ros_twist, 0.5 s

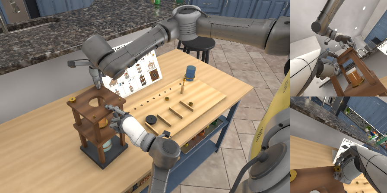R 715 7 322, 0 1 -100, 73 -68 -1, 16, tips 16 35 134, 26 69 135, 6 67 134, -10 44 65. L 569 91 251, 87 6 -49, -49 -4 -87, 0, tips 27 -85 102, 32 -119 131, 5 -44 70, -11 -40 63. Base. Camera 186 463 836, 42 -64 -65, -83 -56 2

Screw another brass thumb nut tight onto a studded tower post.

right_twist: {linear: {x: 0.002, y: -0.002, z: 0.001}, angular: {x: 0.00, y: 0.01, z: 1.19}}
right_gripper: {position: 0.027}
right_thumb: {thumb_x: -0.003, thumb_y: -0.014, thumb_z: 0.000}
right_index: {index_x: 0.001, index_y: 0.013, index_z: 0.000}
right_middle: {middle_x: 0.000, middle_y: 0.013, middle_z: 0.001}
right_ring: {ring_x: 0.000, ring_y: 0.000, ring_z: 0.004}
left_twist: {linear: {x: 0.000, y: 0.000, z: 0.000}, angular: {x: 0.00, y: 0.00, z: 0.00}}
left_gripper: {position: 0.000}
left_thumb: {thumb_x: 0.000, thumb_y: 0.000, thumb_z: 0.000}
left_index: {index_x: 0.000, index_y: 0.000, index_z: 0.000}
left_middle: {middle_x: 0.000, middle_y: 0.000, middle_z: 0.000}
left_ring: {ring_x: 0.000, ring_y: 0.000, ring_z: 0.000}
cmd_vel: {linear: {x: 0.000, y: 0.000}, angular: {z: 0.000}}
